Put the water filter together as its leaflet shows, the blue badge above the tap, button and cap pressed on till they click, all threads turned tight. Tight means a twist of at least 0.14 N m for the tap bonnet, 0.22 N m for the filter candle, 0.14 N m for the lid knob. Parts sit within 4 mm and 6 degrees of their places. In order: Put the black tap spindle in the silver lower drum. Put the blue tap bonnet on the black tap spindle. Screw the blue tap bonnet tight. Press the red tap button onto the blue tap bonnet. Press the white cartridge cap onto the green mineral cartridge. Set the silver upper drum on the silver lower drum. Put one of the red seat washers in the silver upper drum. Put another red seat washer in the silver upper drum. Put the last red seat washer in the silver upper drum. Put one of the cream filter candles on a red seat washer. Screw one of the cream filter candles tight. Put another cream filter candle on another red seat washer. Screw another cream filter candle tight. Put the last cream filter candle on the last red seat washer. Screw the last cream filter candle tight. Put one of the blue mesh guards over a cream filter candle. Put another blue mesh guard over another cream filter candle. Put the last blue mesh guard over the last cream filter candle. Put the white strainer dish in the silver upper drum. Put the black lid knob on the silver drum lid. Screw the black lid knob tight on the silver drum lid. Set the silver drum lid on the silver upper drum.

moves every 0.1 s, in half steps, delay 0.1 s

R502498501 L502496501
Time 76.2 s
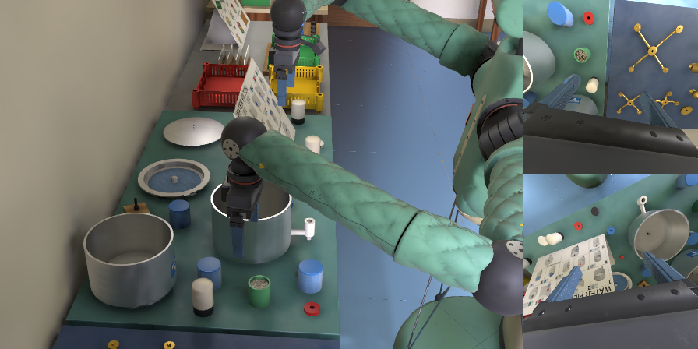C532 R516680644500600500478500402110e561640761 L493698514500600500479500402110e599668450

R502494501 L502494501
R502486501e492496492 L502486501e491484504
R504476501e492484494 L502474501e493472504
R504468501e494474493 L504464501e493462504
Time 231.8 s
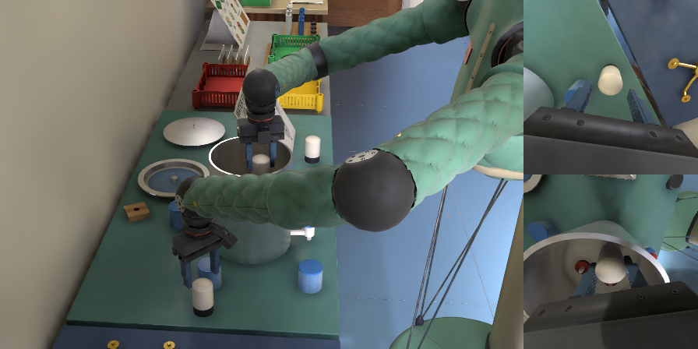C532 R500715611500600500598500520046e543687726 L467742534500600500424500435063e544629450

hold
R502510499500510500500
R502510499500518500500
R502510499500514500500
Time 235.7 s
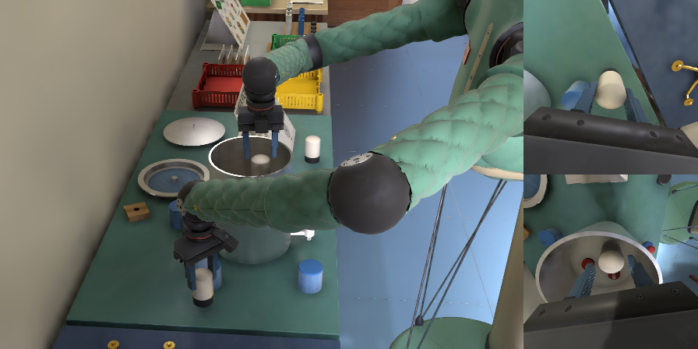C532 R500705612500600500600500509057e540681727 L468743535500600500427500432047e543630451

R534430584500486500500e513410586 L525376547500452500500e497460503
R543472608500482500500e540400618 L528380552499444498500e492460509
R549506621499480498500e567444618 L529386554499440498500e486462510
R551526620499480498503e586484605 L529384556502438499500e490460516
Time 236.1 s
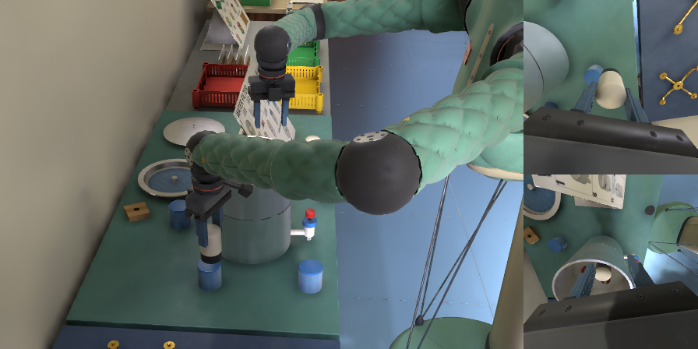C532 R506694627499600500598501519057e544663745 L472721543500600500452500412047e545620449

R551540614499480498500e594500597 L530386558502436499500e487460519
R551544612500480500500e601498591 L530386558499434498500e482456524
R551550612500480500500e606496587 L532392564499430498500e474456531
R549550613500480500500e608490582 L535398573500426500500e469456536
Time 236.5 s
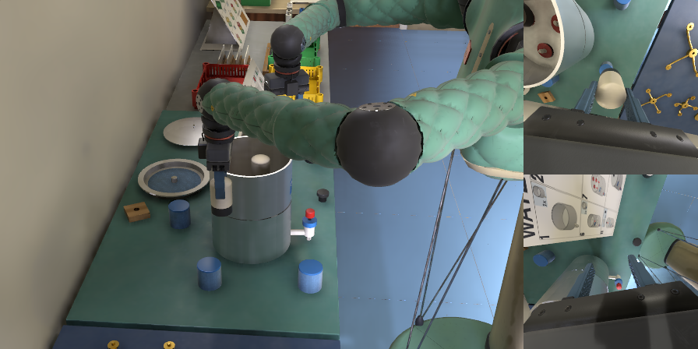C532 R518703655499600500594501535060e564660768 L479694556500600500504500400047e544610451

R548554611502480499500e610486573 L540418584500418500500e465460550
R547554607502480499504e607484564 L542448592500414500500e455468559
R546554605499480498500e610478559 L545488593500412500500e449484566
R546552605500480500500e608472553 L546524589502414499500e446500569
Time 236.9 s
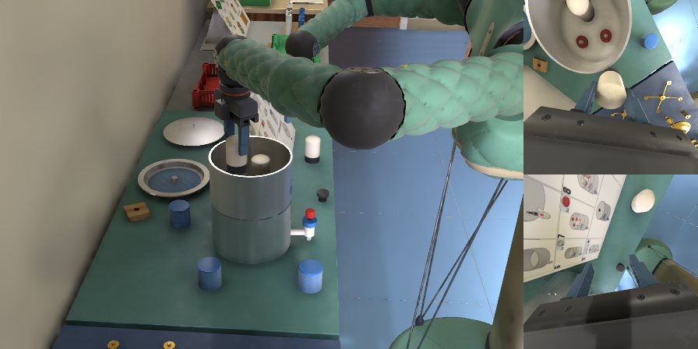C532 R528715679500600500587500549064e589656785 L488680575500600500561500421047e538600459

R548548604500480500500e606466545 L544560562502424499500e457520551
R547548601500482500500e601464538 L540582530502434499500e470536532
R541562586500484500500 L533580507502448499500
R531576562502488499500 L524560497500464500500
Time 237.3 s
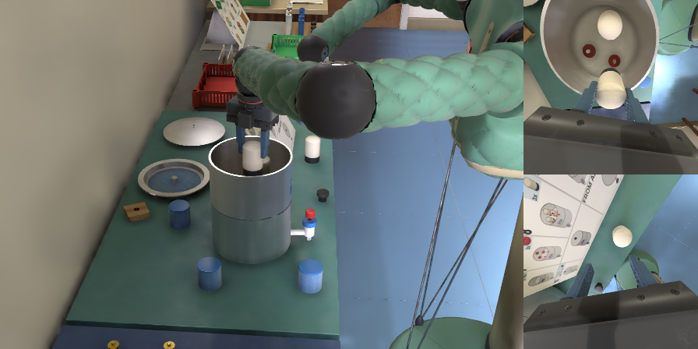C532 R538727702500600500579500561064e614649796 L496694586501600500593500464047e530602469

R516574531 L513530494500482500500
R505562511500498500500
R501534502
hold
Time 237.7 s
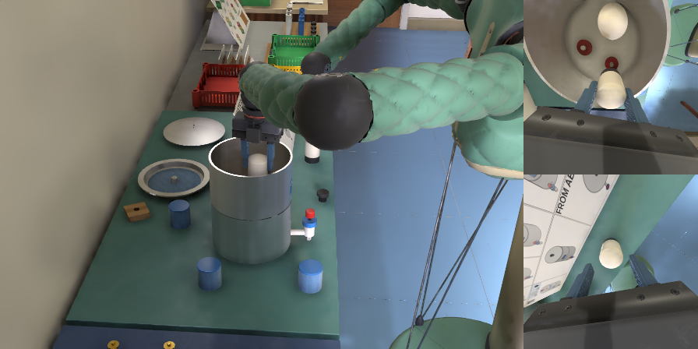C532 R540742708500600500576500565064e621649798 L498700586501600500597500475047e529607469

hold
hold
L501498498
hold
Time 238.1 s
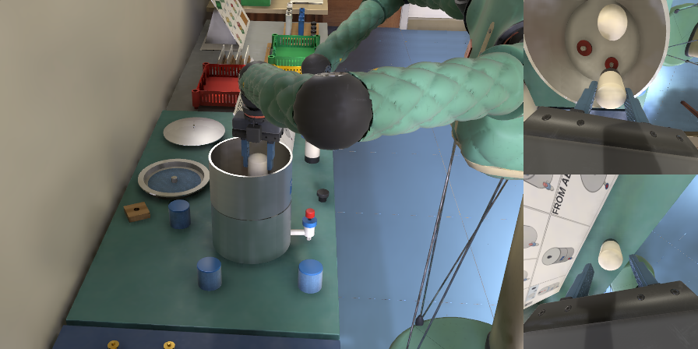C532 R541742708500600500576500564064e621650798 L498700586500600500597500475047e529607469

R501498498
hold
hold
hold
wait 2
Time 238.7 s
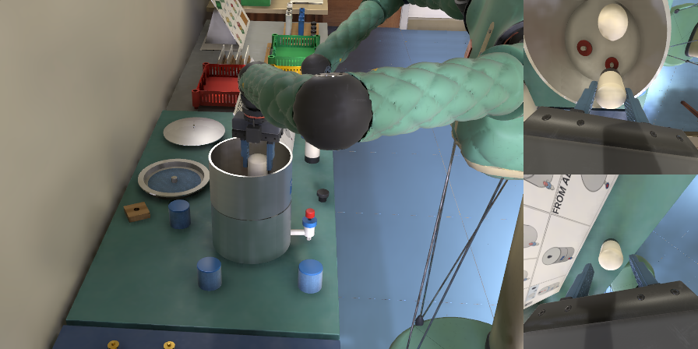C532 R540742708500600500576500564064e621650798 L498700586501600500597500475047e529607469

R501496496 L503498495
R500496494 L502498493
hold
hold
hold
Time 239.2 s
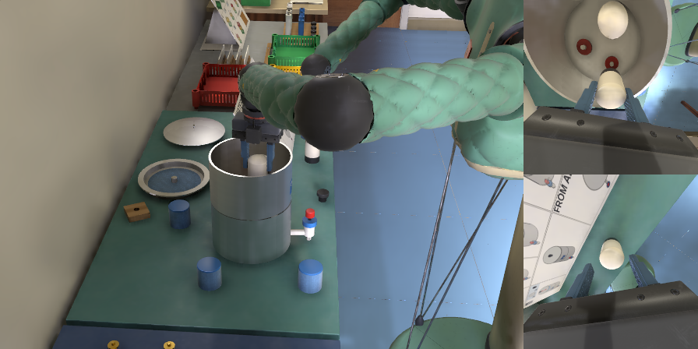C532 R540742707500600500576500564064e621650797 L498701586501600500597500475047e530607469

hold
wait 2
L505518517501498502500
L510538534
L508542527e472522540
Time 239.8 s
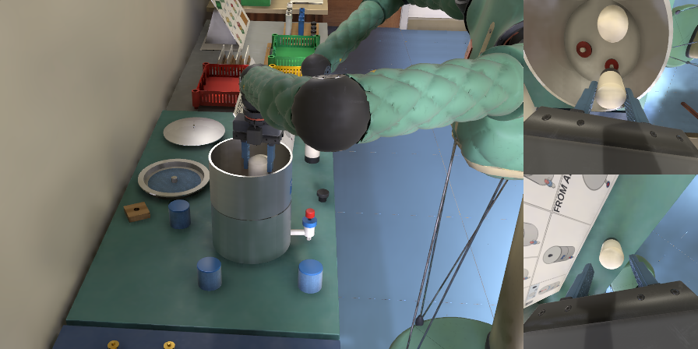C532 R540742707500600500576500564064e621650797 L499704588500600500597500475047e528608470

L503532510
L504516499
hold
hold
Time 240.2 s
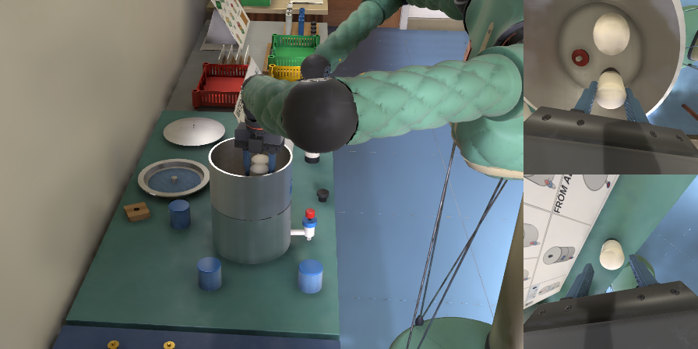C532 R540742707500600500576500564064e621650797 L499710591500600500597500476047e525611474

L501496498
hold
hold
hold
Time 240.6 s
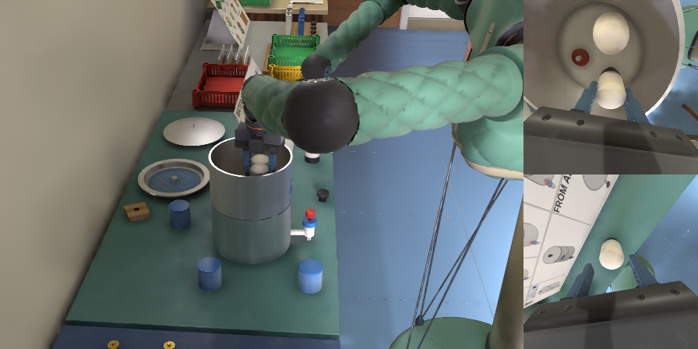C532 R540742707500600500576500564064e621650797 L499710591500600500597500476047e525611474

L502496499
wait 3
L501500498
L501504498
L503508497
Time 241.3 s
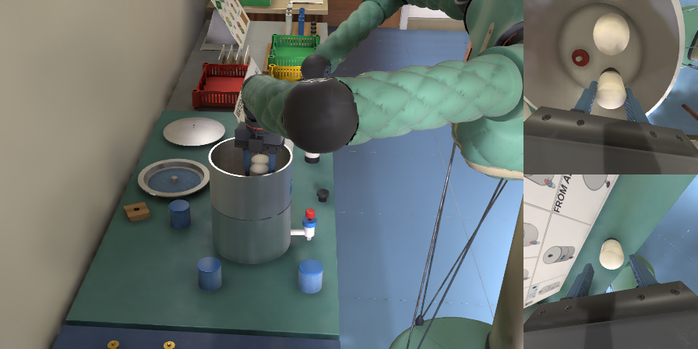C532 R540742707500600500576500564064e621650797 L499710591500600500597500476047e525611475

L503508497498502501500
L501496498500500500500
hold
hold
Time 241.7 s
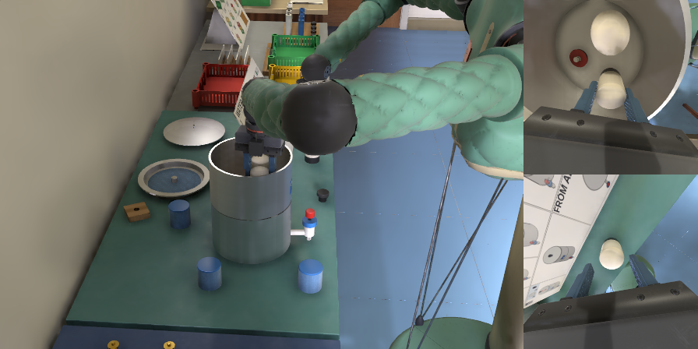C532 R540742707500600500576500564064e621650797 L499712591500600500597500475047e525612475

hold
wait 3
L503496497498502501500
hold
hold
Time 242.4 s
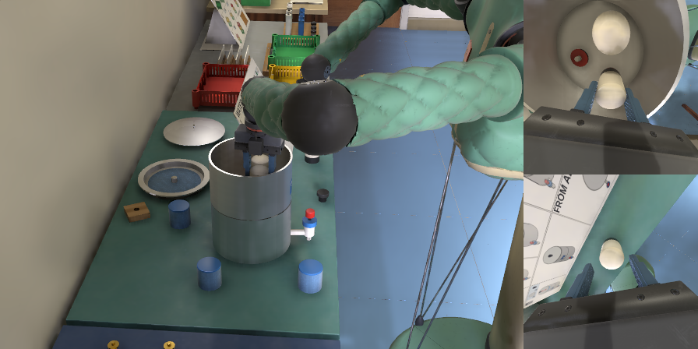C532 R540742707500600500576500564064e621650797 L499711591500600500597500475047e525612475

hold
L502500499
L502504499
L501508498
L501508498
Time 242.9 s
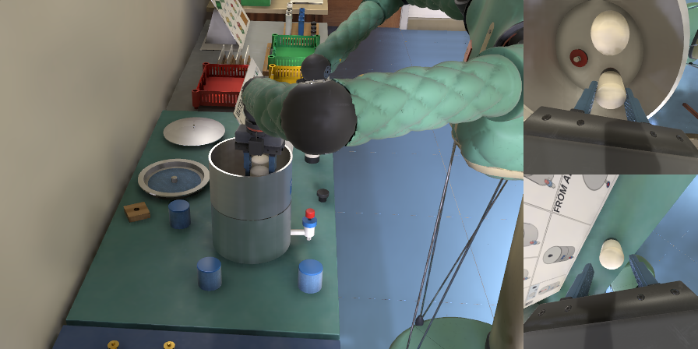C532 R540742707500600500576500564064e621650797 L499712591500600499597500475047e525612475

L501508498
L503508497
L503504497
L501496498500500500500
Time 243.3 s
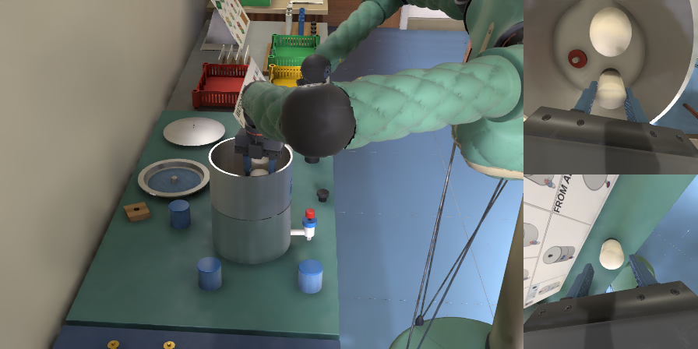C532 R540742707500600500576500564064e621650797 L499714591500600499597500475047e524614475

hold
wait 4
L502496499501508502500
L501498498501546502500
L501498498501584502500e495498510
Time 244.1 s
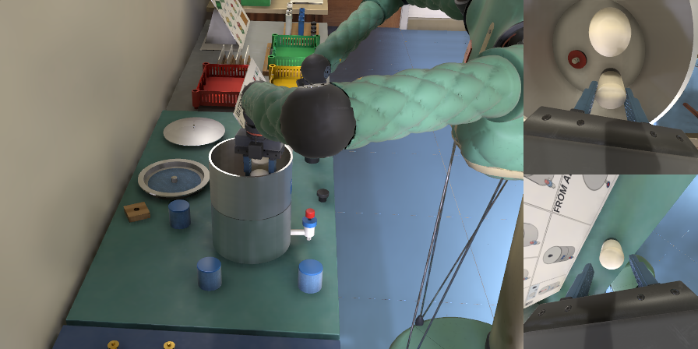C532 R540742707500600500576500564064e621650797 L499714591500600499597499474046e524614475

L501500498501604502500
L501500498501610502500e495496510
L501500498501608502500
L501500496501610502500e495496512
